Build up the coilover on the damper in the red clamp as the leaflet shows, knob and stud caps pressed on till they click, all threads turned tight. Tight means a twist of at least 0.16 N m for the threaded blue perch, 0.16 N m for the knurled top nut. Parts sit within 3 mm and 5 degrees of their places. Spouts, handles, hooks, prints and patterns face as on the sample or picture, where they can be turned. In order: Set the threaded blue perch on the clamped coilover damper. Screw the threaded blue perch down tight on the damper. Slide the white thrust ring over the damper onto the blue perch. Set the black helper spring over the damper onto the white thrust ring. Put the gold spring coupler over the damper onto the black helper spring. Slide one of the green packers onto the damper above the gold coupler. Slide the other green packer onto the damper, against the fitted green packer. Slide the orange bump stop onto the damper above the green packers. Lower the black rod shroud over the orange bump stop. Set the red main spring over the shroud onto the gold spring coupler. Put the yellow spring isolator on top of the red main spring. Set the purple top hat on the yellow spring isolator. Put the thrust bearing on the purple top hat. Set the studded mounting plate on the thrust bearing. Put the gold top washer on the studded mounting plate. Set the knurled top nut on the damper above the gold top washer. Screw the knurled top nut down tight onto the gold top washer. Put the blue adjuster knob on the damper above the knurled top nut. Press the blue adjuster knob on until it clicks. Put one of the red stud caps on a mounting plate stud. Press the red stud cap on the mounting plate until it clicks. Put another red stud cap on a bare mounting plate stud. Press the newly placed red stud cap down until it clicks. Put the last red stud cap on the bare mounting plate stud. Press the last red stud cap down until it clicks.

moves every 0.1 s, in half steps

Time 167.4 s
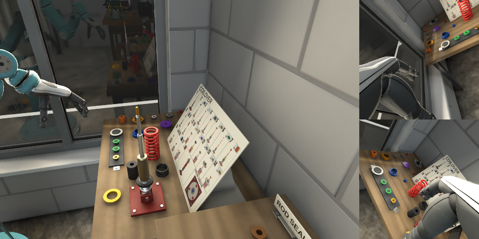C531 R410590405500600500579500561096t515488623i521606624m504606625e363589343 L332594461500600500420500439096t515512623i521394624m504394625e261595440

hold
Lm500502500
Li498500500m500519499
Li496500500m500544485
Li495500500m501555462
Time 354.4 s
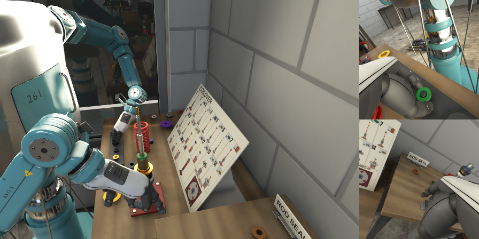C531 R476601332502599514599500484072t515488623i516605624m506544574e399602315 L429650458465594505513500599017t516476624i515432626m506456574e426556522

Lt500496500i500505500
Lt500501500i500502500
Lt500496499i501506498
Lt500491498i501511497m500500497
Lt501487497i502514496
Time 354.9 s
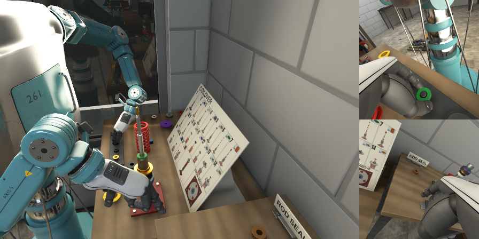C531 R476601332502599514599500484072t515488623i516605624m506544574e399602315 L429650458465594505513500599014t515474624i515434625m507456573e426556522

Lm500500497
Lt501487497i502514496m500500497
Lt501488497m500500497
Lm500500497
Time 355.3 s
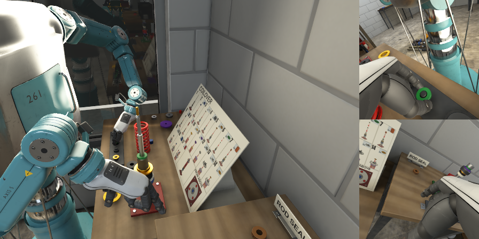C531 R476601332502599514599500484072t515488623i516605624m506544574e399602315 L429650458465594505513500599013t516473624i515435625m507456570e426556522

Lm500500497
hold
L500488500m500500497
L500468500
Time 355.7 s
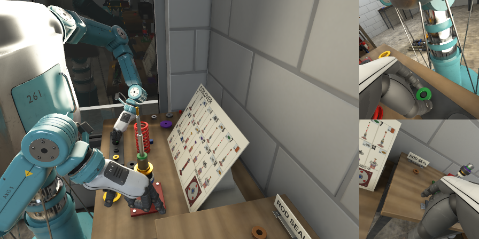C531 R476601332502599514599500484072t515488623i516605624m506544574e399602315 L429649458465594505513500599013t516473624i515435625m507456566e425556523

L502450498m500500497
L501440494500502500500
L506436479500506500500
L507440457500512500500
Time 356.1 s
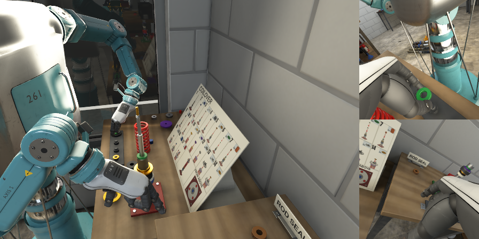C531 R476601332502599514599500484072t515488623i516605624m506544574e399602315 L430636455466594506516499599013t516474624i515435625m507456563e423550525

L513446432498518502500
L516450414498524502500
L524448409500524500500e581522447
L528442412500520500500
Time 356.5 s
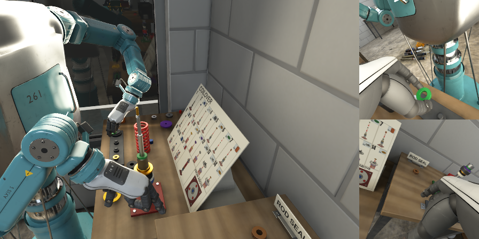C531 R476601332502599514599500484072t515488623i516605624m506544574e399602315 L433626440467594510530500595013t516474624i515435625m507456563e435554518

L534434424500514500500
L541424435
L547418450500496500500
L550414462498490500500
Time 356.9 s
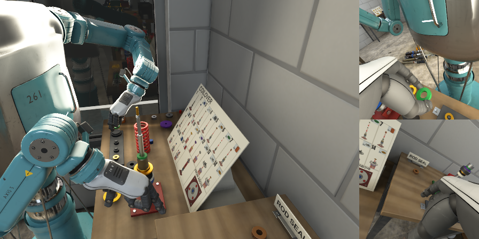C531 R476601332502599514599500484072t515488623i516605624m506544574e399602315 L443608425468594512534499594013t516474624i515435625m507456563e448553508

L553410470498488500500
L555410472500486502500e528460483
L555410472500486502500e528458481
L553410472500486500500e526460479
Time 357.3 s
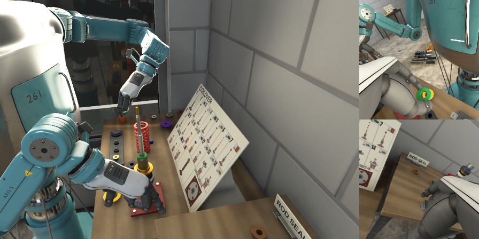C531 R476601332502599514599500484072t515488623i516605624m506544574e399601315 L453591420466594509525500597013t516474624i515435625m507456563e454545505

L553412472500486500500e526462477
L553412468500484500500
L551418456500484500500
L546428441500482500500
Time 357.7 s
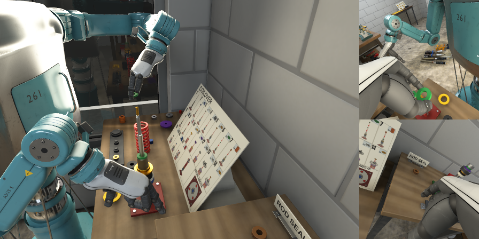C531 R476601332502599514599500484072t515488623i516605624m506544574e399601315 L465571411465594505513500599013t516474624i515435625m507456563e460537498

L538444423500480500500
L530460408500480498500
L523474403500480498500e532474428
L516484408498480500500e525476435
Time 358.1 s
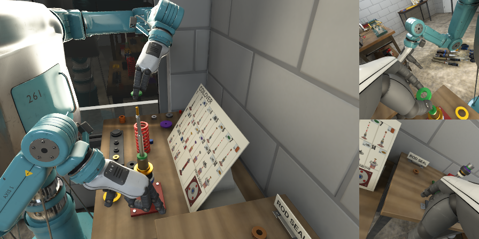C531 R476601332502599514599500484072t515488623i516605624m506544574e399601315 L471563391465594500499499600013t516474624i515435625m507456563e467531484

L512498430498484500500
L506518461
L502524486500496498500
L500516496
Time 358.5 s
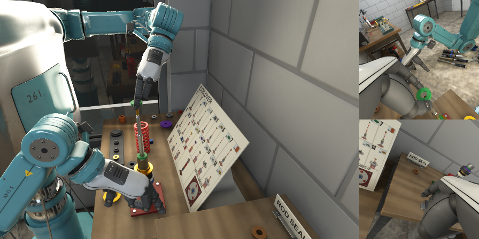C531 R476601332502599514599500484072t515488623i516605624m506544574e399601315 L472566383465594498493500600013t516474624i515435625m507456563e469531477

hold
hold
hold
L500512500
L500526498
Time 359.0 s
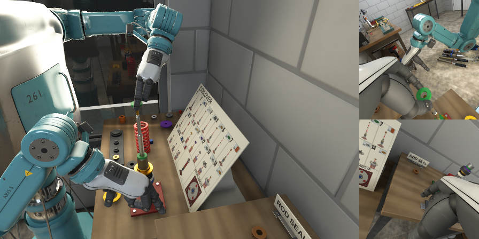C531 R476601332502599514599500484072t515488623i516605624m506544574e399601315 L472567383465594498493500600013t516474624i515435625m507456563e469532477

L500546498
L500562500
L500572502
L502572500e496532502
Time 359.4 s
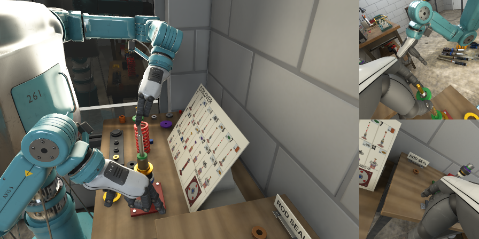C531 R476601332502599514599500484072t515488623i516605624m506544574e399601315 L472579383465594498493500600013t516474624i515435625m507456563e469538477

L502558500
L500542500
L498522500
hold
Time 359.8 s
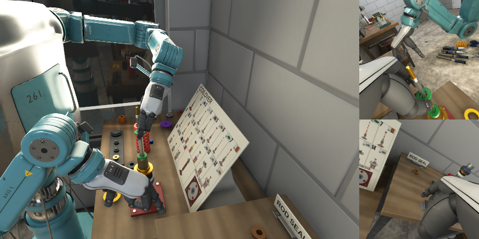C531 R476601332502599514599500484072t515488623i516605624m506544574e399601315 L472588383465594497493500600013t516474624i515435625m507456563e468543477

hold
hold
L502506500
L500514500
L500528498
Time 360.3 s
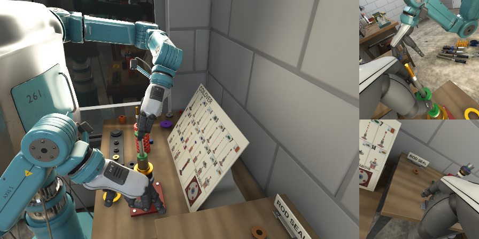C531 R476601332502599514599500484072t515488623i516605624m506544574e399601315 L472589383465594497493500600013t516474624i515435625m507456563e468543477

L500538500
L500552500
L500560500
L500556500e495524494
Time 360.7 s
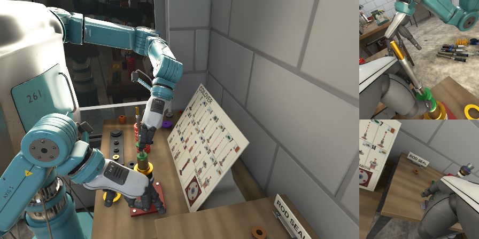C531 R476601332502599514599500484072t515488623i516605624m506544574e399601315 L472598383465594498493500600013t516474624i515435625m507456563e467549476

L500542500e498514496
L500528500
L500520500t500490498i501510498m500499500
L500510500t500497499i500503499
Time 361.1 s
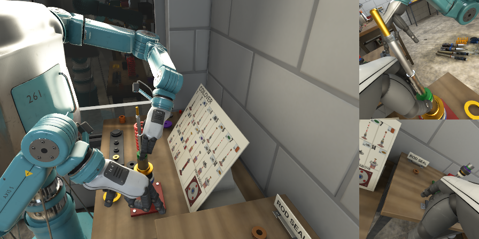C531 R476601332502599514599500484072t515488623i516605624m506544574e399602315 L472607383465594498493500600014t515474624i515435625m507456563e467552476

Lt500501500i500499500m500501500
Lt500501500m500501500
Lt500502500i500498500
Lt500502500i500498500
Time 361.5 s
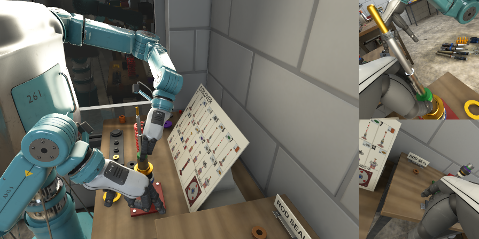C531 R476601332502599514599500484072t515488623i516605624m506544574e399602315 L472607383465594498493500600016t515475624i515433626m507456563e467552475

Lt500505500i500494500m500500502
Lt500504500m500500506
Lt500502500m500500507
Lm500500506
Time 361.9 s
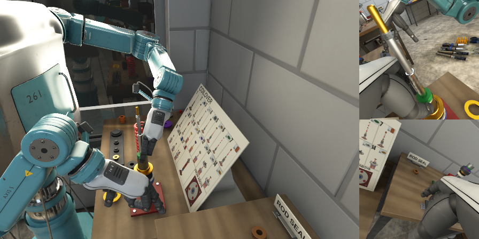C531 R476601332502599514599500484072t515488623i516605624m506544574e399602315 L472607383465594498493500600023t515480624i515427626m507456568e467552476

Lm499500505
Lm499500504
hold
hold
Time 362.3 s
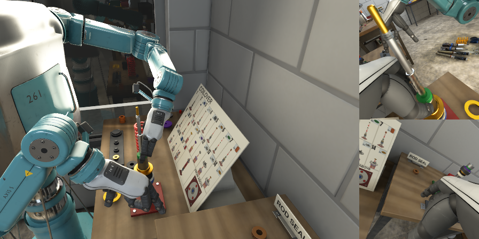C531 R476601332502599514599500484072t515488623i516605624m506544574e399602315 L472607383465594498493500600023t515479624i515426626m506457573e467552476

L510476501
L518452502t500503500i500498500
L527432507500502498500i500497500m500500501
L532430519500504496500i500498500
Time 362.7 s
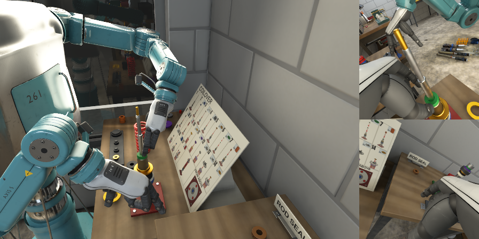C531 R476601332502599514599500484072t515488623i516605624m506544574e399602315 L476598384466594498493500600026t515481624i515425626m506457574e468548476

L536454548501512490500
L533484581500520482500e487482550
L517506601500526484500e479492563
L498514607501530490500e471500568
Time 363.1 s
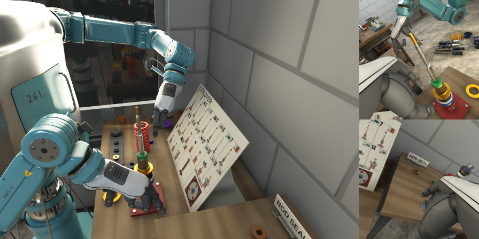C531 R476601332502599514599500485072t515488623i516605624m506544574e399601315 L482593399476597501506500600027t515482624i515424626m506457574e465544485

L473516602500530502500
L452514596503528512500
L442512593506528515500
L440512591506528517500
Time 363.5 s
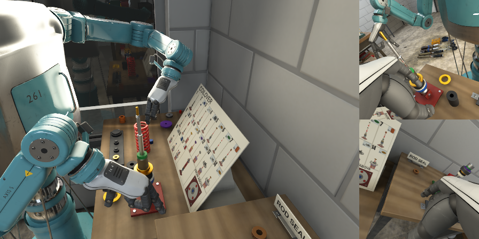C531 R476601332502599514599500484072t515488623i516605624m506544574e399601315 L476596417473596507524500597027t515482624i515424626m506457574e458546498

L438512590506526517500
L438514590508526517500e468496542
L438514590508526517500e468494538
L437512588510528517500e468496536
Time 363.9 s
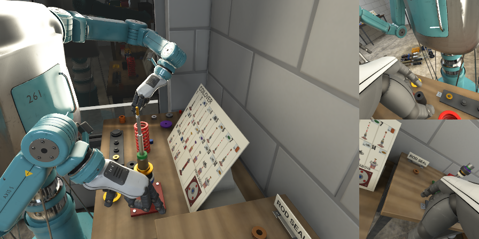C531 R476601332502599514599500484072t515488623i516605624m506544574e399601315 L463598437465592517542500591027t515482624i515424626m506457574e451546508

L435512588510528517500e468498534
L435514588512526517500e467496532
L436514590512526517500
L436514590512528515500
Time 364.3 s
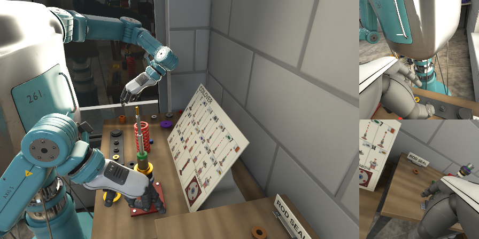C531 R476601332502599514599500484072t515488623i516605624m506544574e399602315 L449601456459586530559500581027t515482624i515424626m506457574e443545515

L440520589512528513500
L444530589509530509500
L449546586502530502500
L455560582498532498500
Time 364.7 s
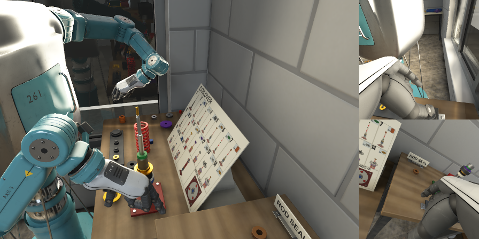C531 R476601332502599514599500484072t515488623i516605624m506544574e399602315 L436607478462581544576500565027t515482624i515424626m506457574e434545521

L466572574491532493500
L475582567487530489500
L483586562483530490500
L486582556481528490500
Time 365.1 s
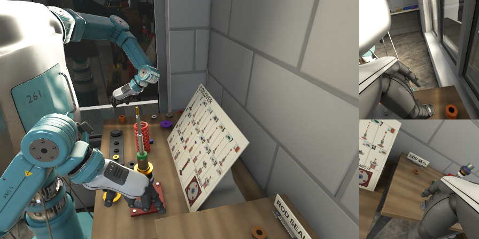C531 R476601332502599514599500484072t515488623i516605624m506544574e399602315 L430624493477587544589501546027t515482624i515424626m506457574e427546525

L491564543485522492500
L493544531489514493500
L498522514494508497500
hold
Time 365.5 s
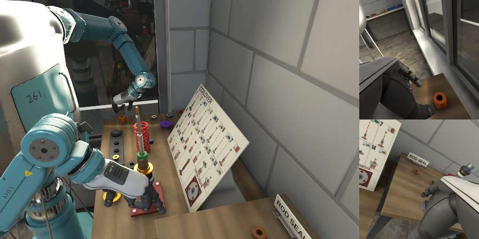C531 R476601332502599514599500484072t515488623i516605624m506544574e399602315 L429635500485591538594500535027t515482624i515424626m506457574e424547526

L500500500
hold
hold
L493516509
L486532518
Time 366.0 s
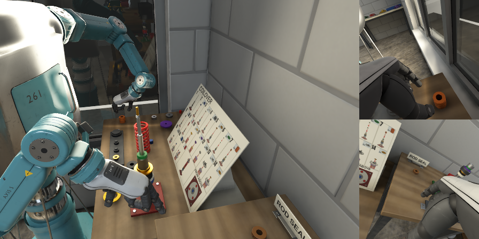C531 R476601332502599514599500484072t515488623i516605624m506544574e399602315 L429636501486591538594500535027t515482624i515424626m506457574e424547526

L484542522
L486540522
L490536517e508508495
L493532513
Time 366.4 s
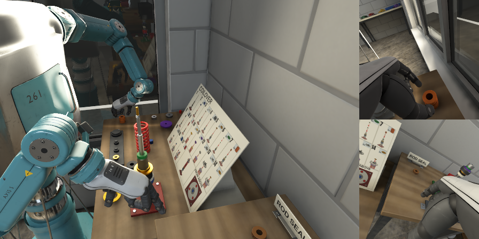C531 R476601332502599514599500484072t515488623i516605624m506544574e399602315 L425644505485591538594500535027t515482624i515424626m506457574e424550525

L497530508
L495526509
L497516506
hold
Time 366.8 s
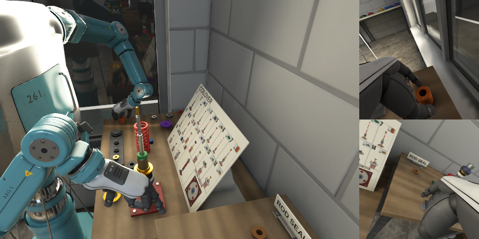C531 R476601332502599514599500484072t515488623i516605624m506544574e399602315 L425649507485591538594500535027t515482624i515424626m506457574e425552524

hold
Lt500497501i500504500
Lt500495501i500506500
Lt500495500i500506500
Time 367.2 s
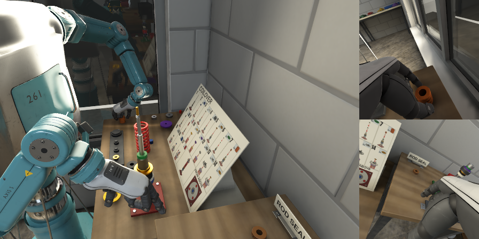C531 R476601332502599514599500484072t515488623i516605624m506544574e399602315 L425649507486591538594500535022t515479625i515428626m506457574e425552524

Lt500494500i500506500
Lt500494500i500506500
Lt500495500i500506500
Lt500499499i500502499
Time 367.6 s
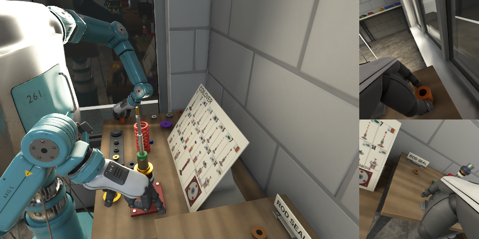C531 R476601332502599514599500484072t515488623i516605624m506544574e399602315 L425649507486591538594500535015t515475625i515432626m506457574e425552524

Lt501492498i501509498m500500499
Lt501485496i502515496m500500497
Lt502479494i503520494
Lm500500497
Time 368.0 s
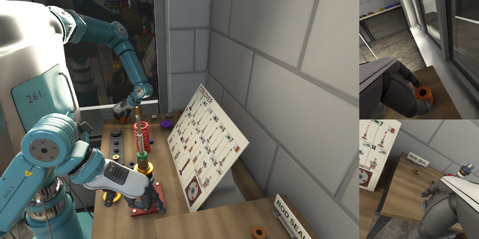C531 R476601332502599514599500484072t515488623i516605624m506544574e399602315 L425649507486591538594500535013t516473624i516435626m506457572e425552524

Lm500500497
Lt501480494i502519493m500500497
Lm500500497
hold
Li503519494m500500497
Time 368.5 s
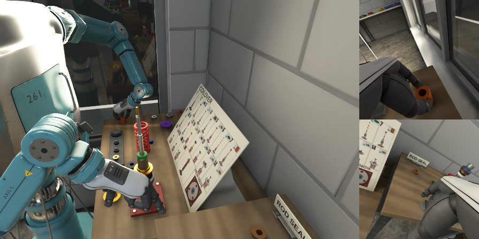C531 R476601332502599514599500484072t515488623i516605624m506544574e399602315 L425649507486591538594500535013t515473624i515435625m506456568e425552524

L502488498
L502468498m500500497
L510452483500496500500
L522446459500490500500
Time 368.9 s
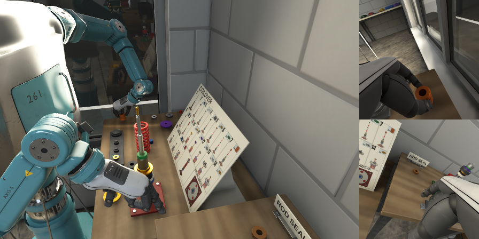C531 R476601332502599514599500484072t515488623i516605624m506544574e399602315 L426644505485591538593500536013t515473624i516435625m506456564e424549525

L533442438500484500500t502480494m500499498
L540442427500482500500
L545442420500482500500
L545444418500482502500
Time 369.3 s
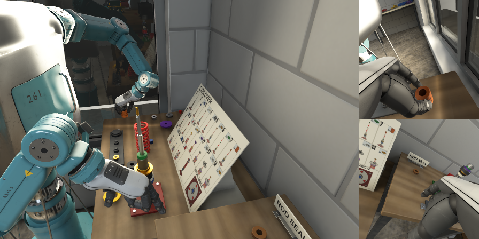C531 R476601332502599514599500484072t515488623i516605624m506544574e399602315 L434631490482591536588499547013t515473624i516435625m506456563e428548524

L543442419500482502500
L541440419500482500500e542494477
L539438419500484500500
L535436420498486500500
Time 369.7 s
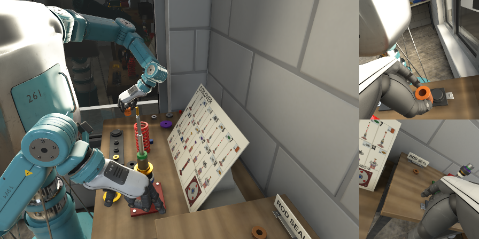C531 R476601332502599514599500484072t515488623i516605624m506544574e398601315 L441620475477591534583500556013t515473624i516435625m506455563e437548519

L533434420498488500500
L531432422500488500500
L529430422500488500500
L528430422500490500500
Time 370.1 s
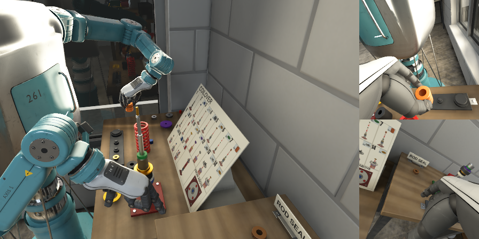C531 R476601332502599514599500484072t515488623i516605624m506544574e398601315 L449604456474591531576500564013t515473624i516435625m506455563e446547512

L526428423500492500500e549480456
L526428423500492500500e549476454
L524428423498492500500e547476450
L524428423498492502500
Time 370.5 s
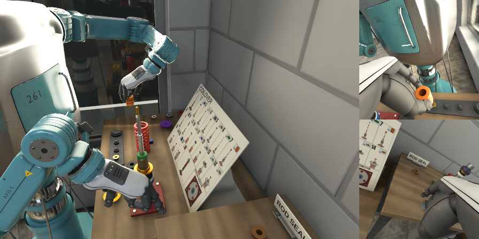C531 R476601332502599514599500484072t515488623i516605624m506544574e399602315 L454589439472591530573500569013t515473624i516435625m506455563e456542502

L525428421500492500500
L525430421500492500500
L527434418498490500500
L529438416498490500500
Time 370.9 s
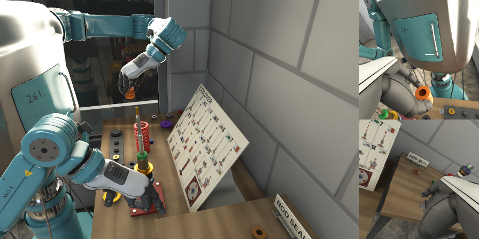C531 R476601332502599514599500484072t515488623i516605624m506544574e399602315 L459574422470591528568500573013t515473624i516435625m506455563e465537489

L530444412500488500500e532466424
L530452408500488500500e526466423
L531460404500486500500e521472417
L533464404500486498500e516476412
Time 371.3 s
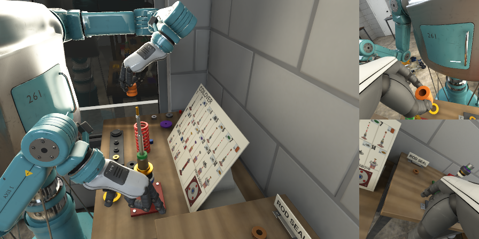C531 R476601332502599513599500484072t515488623i516605624m506544574e399602315 L465563403467591525561500579013t515473624i516435625m506455563e471530472

L534468406500486498500e509478415
L530472412498486498500e503478421
L525488433498488500500
L514514462
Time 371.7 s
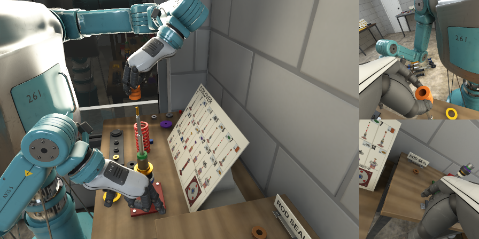C531 R476601332502599514599500484072t515488623i516605624m506544574e399601315 L471557385465591522554500584013t515473624i516435625m506455563e472526455

L507522487500498498500
L502514498
hold
hold
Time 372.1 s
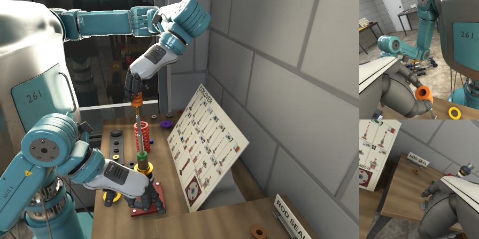C531 R476601332502599514599500484072t515488623i516605624m506544574e399601315 L472560383466591522553500585013t515473624i516435625m506455563e472528453

hold
L500512500
L498528500
L498548500
